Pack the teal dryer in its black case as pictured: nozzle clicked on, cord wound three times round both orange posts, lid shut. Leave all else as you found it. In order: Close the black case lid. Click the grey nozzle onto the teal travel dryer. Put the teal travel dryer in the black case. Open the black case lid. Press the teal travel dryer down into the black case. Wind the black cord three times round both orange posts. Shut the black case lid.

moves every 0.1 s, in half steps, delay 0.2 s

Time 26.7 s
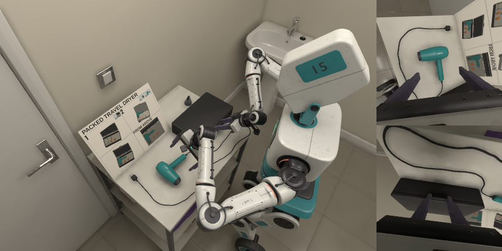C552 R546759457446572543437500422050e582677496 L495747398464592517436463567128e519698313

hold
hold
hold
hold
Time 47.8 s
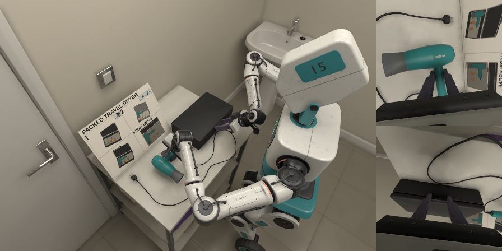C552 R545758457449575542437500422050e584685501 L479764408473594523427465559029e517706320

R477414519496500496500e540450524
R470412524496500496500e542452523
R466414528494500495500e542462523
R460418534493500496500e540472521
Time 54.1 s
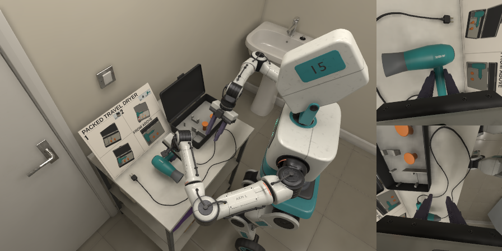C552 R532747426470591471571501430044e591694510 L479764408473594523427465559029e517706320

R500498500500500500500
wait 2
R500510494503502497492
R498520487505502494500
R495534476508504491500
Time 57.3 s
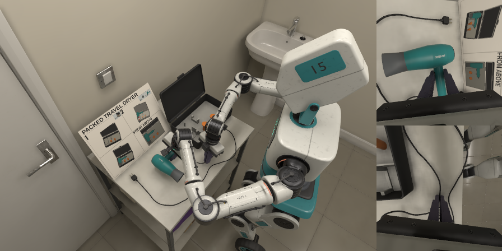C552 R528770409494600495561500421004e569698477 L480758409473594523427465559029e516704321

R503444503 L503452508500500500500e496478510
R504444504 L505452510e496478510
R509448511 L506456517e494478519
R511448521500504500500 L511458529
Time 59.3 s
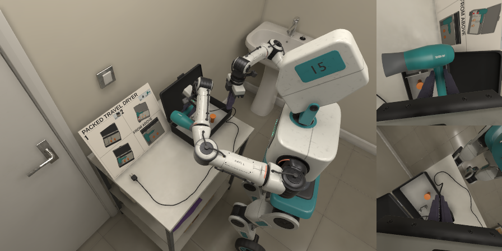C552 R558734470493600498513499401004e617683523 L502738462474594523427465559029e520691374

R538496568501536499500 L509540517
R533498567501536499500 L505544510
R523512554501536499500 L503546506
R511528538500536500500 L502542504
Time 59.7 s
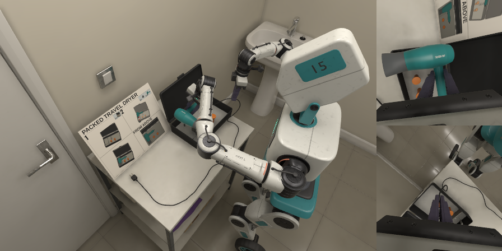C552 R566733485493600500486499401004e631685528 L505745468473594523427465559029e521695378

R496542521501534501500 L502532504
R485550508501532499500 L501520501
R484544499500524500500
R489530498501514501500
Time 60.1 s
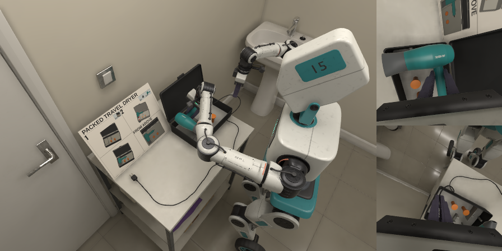C552 R567740492494600503460500408004e634688528 L506754469474594523427465559029e521699379

R496514499501508501500
hold
L500498500
hold
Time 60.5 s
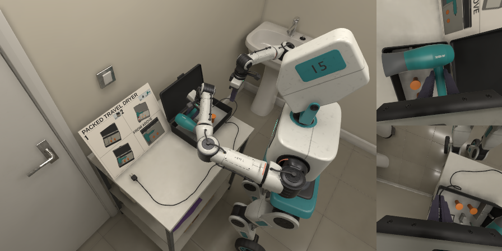C552 R565746492494600504451500413004e632690528 L506755469474594523427465559029e521700379

hold
L500504500499498501500
L501512501497498503500
L500524503499500504500
L497530503499500504500
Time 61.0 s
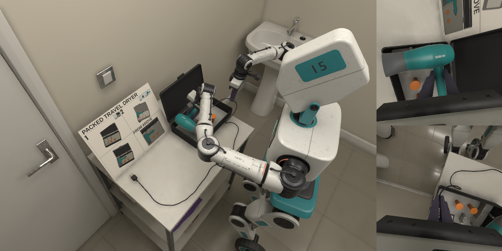C552 R565745492494600504451500413004e633690528 L506756469473594522427465558029e522700379

L499536501497498503500
L501536501497498503500
L500536500e503514503
L500534500e501512499
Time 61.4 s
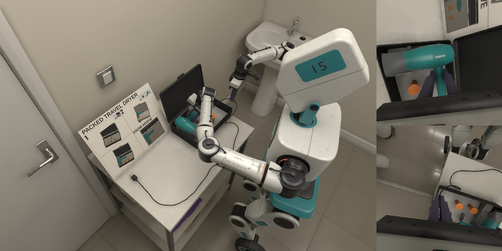C552 R565745492494600504451500413004e633690528 L505765470470593521427463558029e523704380

L499526499e501510501
L500518497e501508501
L500514500e501504499
L500510500
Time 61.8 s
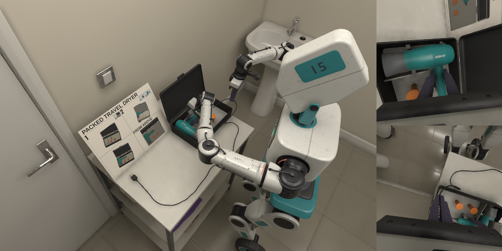C552 R565745492494600504451500413004e632690528 L505771470470593522428463558029e523707380

hold
hold
R497504500499506499500 L500504500500500500515
R494510500497514497500
R492516500494522495500e490498499
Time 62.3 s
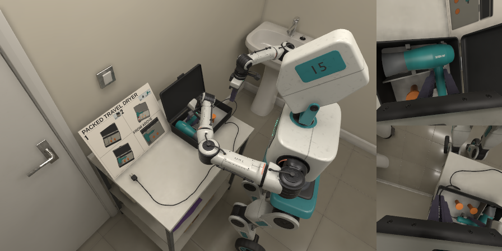C552 R565745492494600504450500413004e632690528 L505771470470593522428463559029e523707380

R489520498491530495500
R487522496493536496500 L503494500
R487524496494536495500 L507484496
R487524499493536493500 L510468493
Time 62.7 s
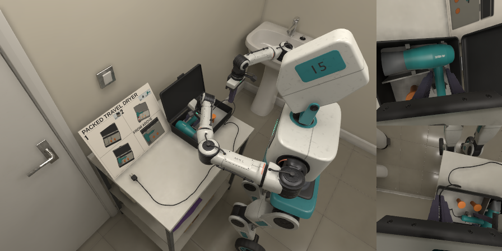C552 R563749492498600500435498424004e629691528 L505772470470593522428463559044e523707380

R486524498491536495500 L512456487500498500500
R486524498491536495500 L512446478501496499500
R487522496493536496500 L507442469503492497500
R489524495491536495500 L496444452505482494500
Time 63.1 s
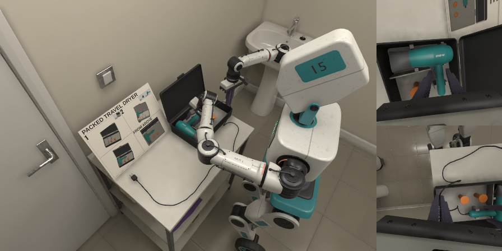C552 R560755491502600494416498445004e626693527 L508764468470593522427463558044e521703377

R489524495491536495500 L490446438507474493500
R487524493491536497500e500506500 L483448427507472490500
R490526493492536500500e507502501 L478450421507470490500
R490526493492536500500e509512503 L469460422510468490500e482484426
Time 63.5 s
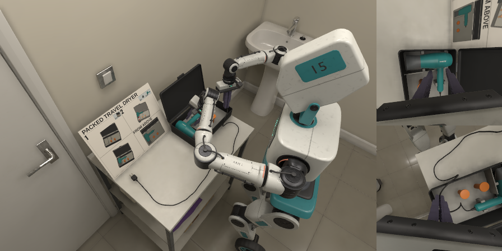C552 R557760490504599487404500470004e625695527 L507752456470593522418463545044e516699366

R490526493490536499500e509516503 L461472425510468490513
R490526493490536499500 L448486427508468488500
R490524493493534499500 L440500427507468490500
R491518495494526500500 L433506426508468491500
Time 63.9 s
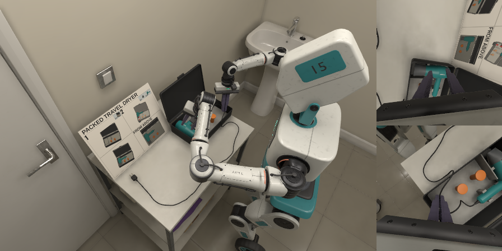C552 R555766489500598479400499498004e626698528 L499744440472593522408467522044e513697350

R496512496494518500500 L431508427510468490500
R499506499 L431508427510468490500
R500502500500502500500 L431508430508468491500
L431510430510468493500
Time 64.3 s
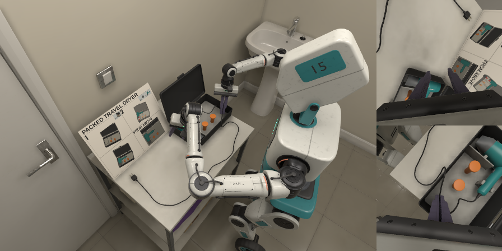C552 R554769488496597475401500516004e628699528 L483745422474594522403475493057e513701335

L433508429510468493500
L431508427508468491500e509498459
L431506430508468491500
L433508429510468493500
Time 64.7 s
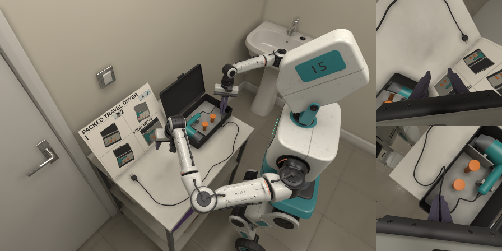C552 R554769488496597476401500516004e628699528 L470747408475594523406482471057e515702325

L434510430510468493500
L434514436508470491500
L437520444508472491500
L443528455508474494500
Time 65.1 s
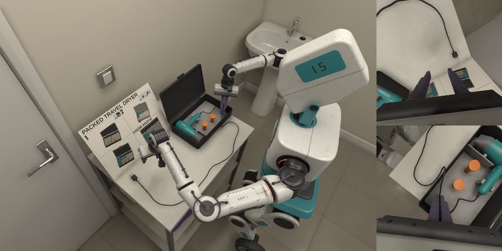C552 R554769488496597476401500516004e628699528 L455749393476594524415491449057e517703320

L449532463507476496500
L462526476504482496500
L475518485501488499500
L489508495501494501500
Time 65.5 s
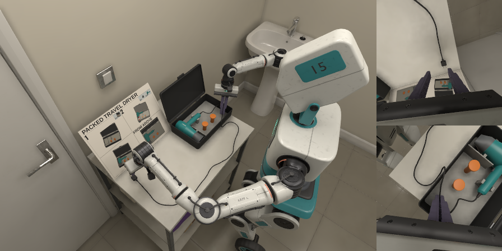C552 R554769488496597476401500516004e628699528 L442755383477594525426500432057e516705321

L497502497
hold
hold
L496510504500500500496
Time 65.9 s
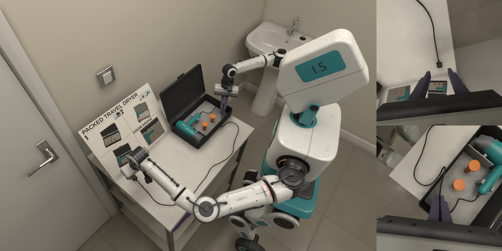C552 R554769488496597476401500516004e627699528 L441756382476594525428500431057e516706321

L493524507
L489540512499498499500
L485550513
L482554516500498500500
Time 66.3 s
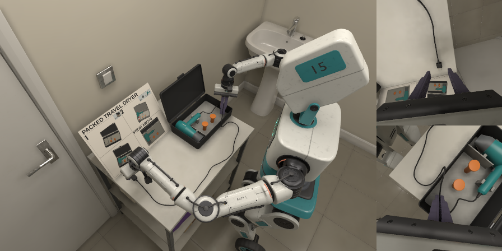C552 R554769488496597476401500516004e627699528 L440760383476594525428500430057e516707324

L483552515499498501494
L488544510499498501500
L490532507e499506513
L493522504
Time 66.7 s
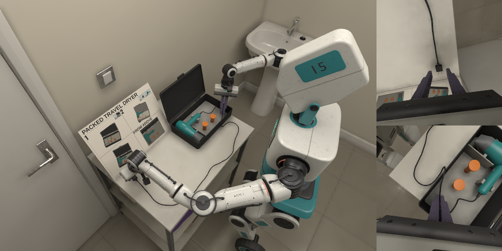C552 R554769488496597476401500516004e627699528 L436772386476594523429500429047e515711330

L496512504
L499506504
hold
hold
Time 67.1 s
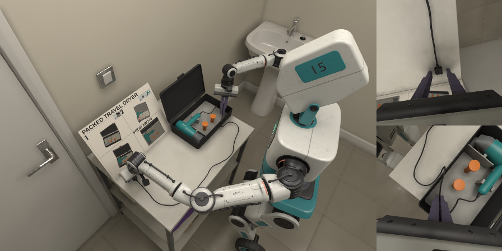C552 R554769488496597476401500516004e628699528 L435776387476594523430500429047e515712332

L501500499500500500460
L500500497500500500460
L499500499500500500460
L500500500
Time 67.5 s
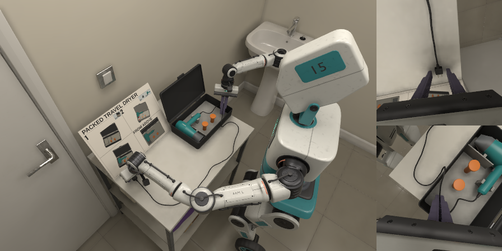C552 R554769488496597476401500516004e628700528 L435776387476594523429500429047e515712331

hold
L500500500500500500475
hold
hold
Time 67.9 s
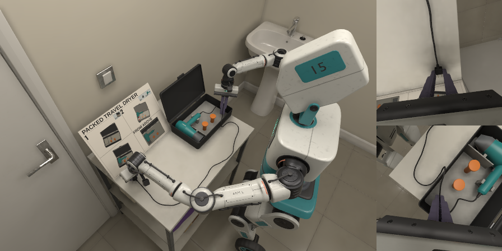C552 R554769488496597476401500516004e628700528 L435776387476594524429500429023e515712331

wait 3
L503490497501500501500
L504476493503498503500
L507458484503496506500
L508444480503496506500
L508432477504496507500
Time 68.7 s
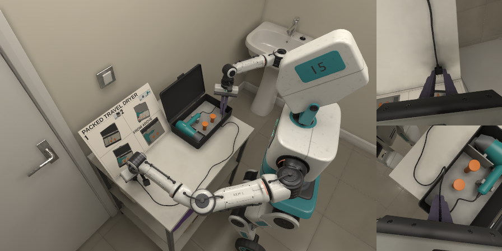C552 R554769488496597476401500516004e628700528 L436772386474593524430499428023e516711326

L505426472506496508500
L500422462507494510500
L494418453507492512500e518472446
L491416448510492515500
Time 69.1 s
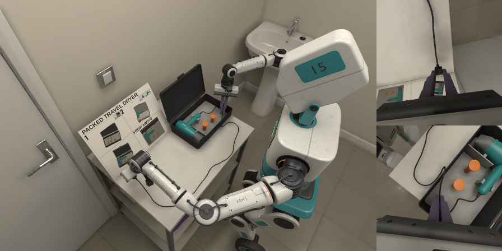C552 R554769488496597476401500516004e628700528 L437755379466590527434497425023e518707315

L490414444510492515500
L488412442509492517500
L487412444509490517500
L487412444509490517500
